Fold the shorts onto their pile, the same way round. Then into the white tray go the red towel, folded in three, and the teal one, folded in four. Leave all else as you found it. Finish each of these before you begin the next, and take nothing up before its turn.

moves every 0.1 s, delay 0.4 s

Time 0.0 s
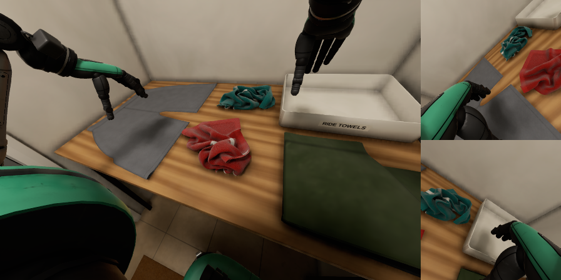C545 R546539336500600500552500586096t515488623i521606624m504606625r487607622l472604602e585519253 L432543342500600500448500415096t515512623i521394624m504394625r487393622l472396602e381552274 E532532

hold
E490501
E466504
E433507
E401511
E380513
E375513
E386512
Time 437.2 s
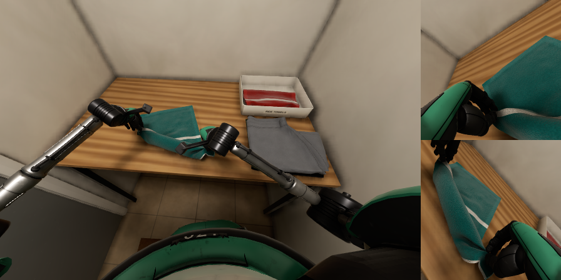C553 R494612328499600503474497596002t513544622i518560625m504560625r487554622l472555609e569593270 L422612354499600504526504404000t515454622i521442626m505445625r487450621l472448609e383572255 E493549

L499502501
R498504500
R497506498
R497509496499500499500
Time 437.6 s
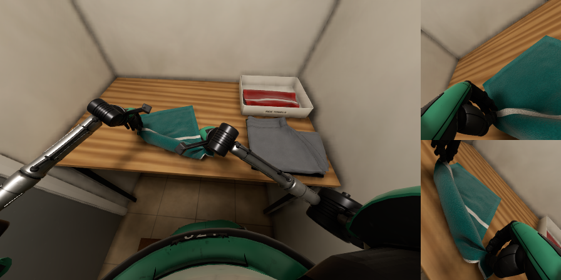C553 R494612328499600503474497596002t513544622i518560625m504560625r487554622l472555609e569593270 L422612354499600504526504404000t515454622i521442626m505445625r487450621l472448609e383572255 E493549

R497511494498500499500
R496512493
R496511493498500500500
R497508495
R498506497t506530483i502478491m500488495
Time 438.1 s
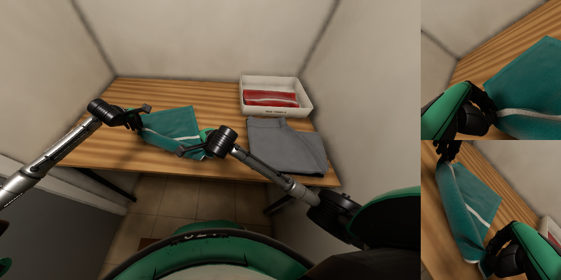C553 R494614327500600503473497596002t513544622i518560625m504560625r487554622l472555609e569594269 L422612354499600504526504404000t515454622i521442626m505445625r487450621l472448609e383572255 E493549

R498504498t505523489i502483494m500490496
R498502499t503520491i498485495m500491497
R498501500t501514494i495490496m501493497r500501500l500501500
R499502500t501501499i498496498m501497498r500504500l500504500
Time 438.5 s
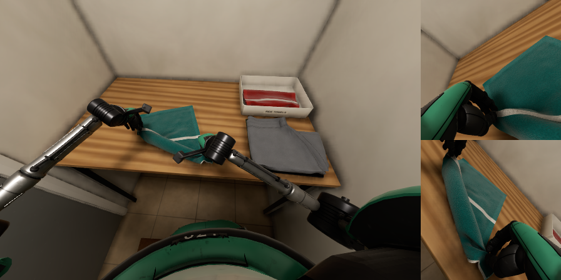C553 R493617323500600501473499596002t513544622i518560625m504560625r487554622l472555609e569595267 L422611354499600504526504404000t515454622i521442626m505445625r487450621l472448609e383572255 E493549

R499502500t501488502i500505500m501504500r500508500l498510500
R499502500t501491502i500501500m500501500r500506500l500506500
Rt500487501i500507500m500506500r500509500l500508500
R498501501t500490500i500508500m500508500r500509500l501508500
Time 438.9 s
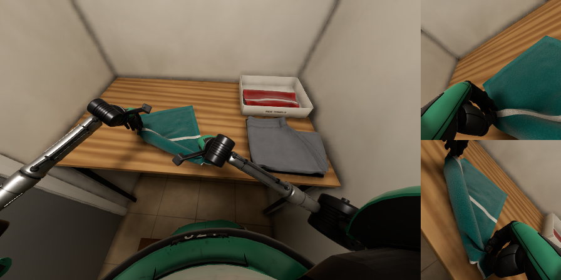C553 R492618322500600501473499596002t514542623i521559626m503560626r487554622l472556609e569595266 L422611354499600504526504404000t515454622i521442626m505445625r487450621l472448609e383572255 E493549

R498501501i500507500m500507500
Rr500504500
hold
Rt500498500i500502500m500502500r500503500l500503500
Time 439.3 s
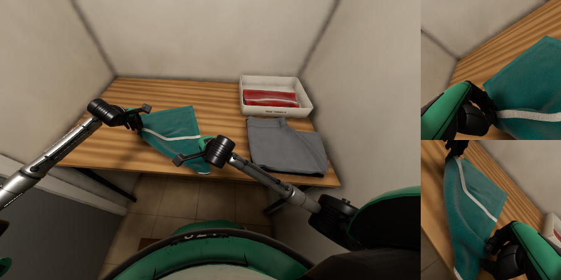C553 R493618322500600501473499596016t515532624i521562625m504562625r487562622l472564609e569595266 L422611354499600504526504404000t515454622i521442626m505445625r487450621l472448609e383572255 E493549

Rt500496500i500504500m500504500r500504500l500504500
hold
hold
R499501501t500497500i500502500m500502500r500502500l500503500
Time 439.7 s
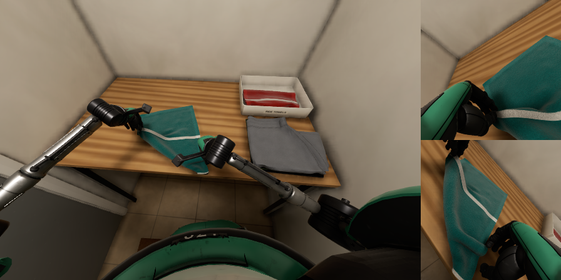C553 R492617321500600501473499596030t515524624i521569625m504569625r487570622l472571609e569595266 L422611354499600504526504404000t515454622i521442626m505445625r487450621l472448609e383572255 E493549

R499495502t500496500i500503500m500503500r500503500l500504500
R499487503t500498500l500503500
R499479504t500495500i500505500m500505500r500505500l500505500
R499474504501500500500t500498500i500502500m500502500r500503500l500502500
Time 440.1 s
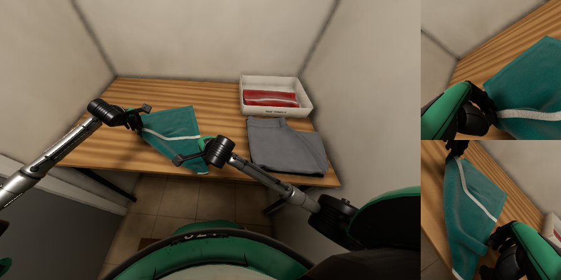C553 R492617321500600500473500596037t515521624i521573625m504573625r487573622l472575609e569595266 L422611354499600504526504404000t515454622i521442626m505445625r487450621l472448609e383572255 E493549

R499478506t500496500i500504500m500504500r500504500l500503500
R498485508l500502500
R496494514500501500500
R493500521
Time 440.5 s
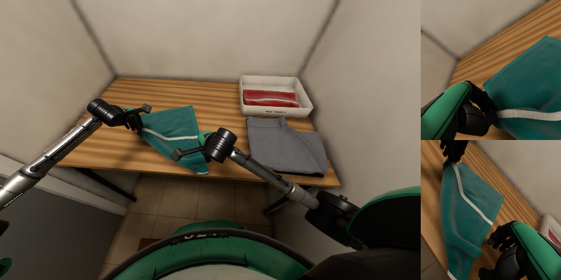C553 R493610322500600501473499596046t515516624i521577625m504578626r487578622l472581609e568595268 L422611354499600504526504404000t515454622i521442626m505445625r487450621l472448609e383572255 E493549

R489502528501501500500
R486502532
R485502533
R485502532501501501500e500494510
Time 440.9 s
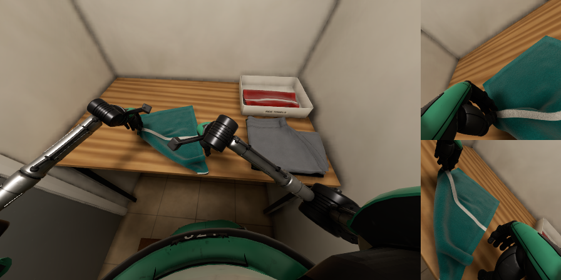C553 R492604326500600502474498597052t514514624i521580625m504580626r487581622l472583609e565594272 L422611354499600504526504404000t515454622i521442626m505445625r487450621l472448609e383572255 E493549

R487502527
R489503521
R491507518
R491511516
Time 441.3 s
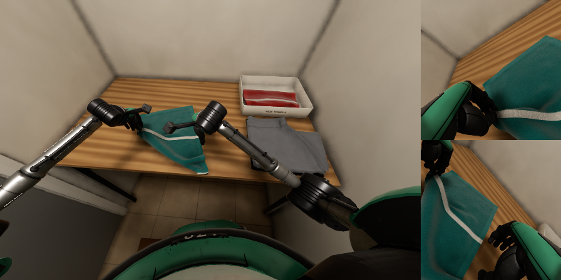C553 R487604339500600503475497597052t514514624i521580625m504581626r487581622l472583609e559592279 L422612354499600504526504404000t515454622i521442626m505445625r487450621l472448609e383572255 E493549

R492514514501501500500
R493516513
R494517510
R495516508
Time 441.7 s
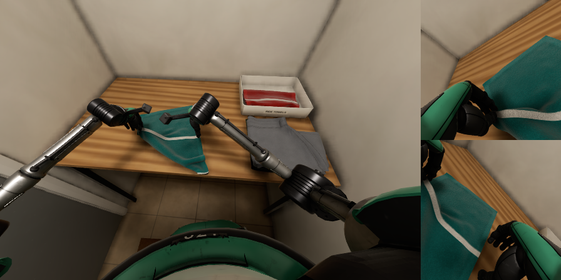C553 R483606348500600503475497597052t514514624i521580625m504581626r487581622l472583609e554589284 L422611354499600504526504404000t515454622i521442626m505445625r487450621l472448609e383572255 E493549

R496514505
R497510504
R498506503
hold
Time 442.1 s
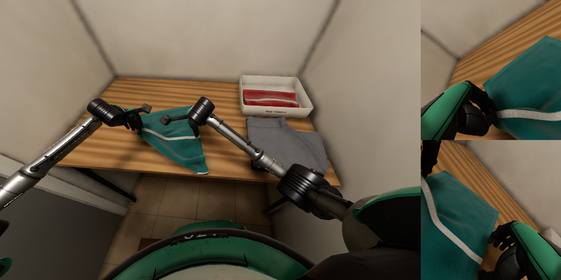C553 R481611352500600504476496597052t514514624i521580625m504581626r487581622l472583609e552589284 L422611354499600504526504404000t515454622i521442626m505445625r487450621l472448609e383572255 E493549

hold
R498502501
hold
hold
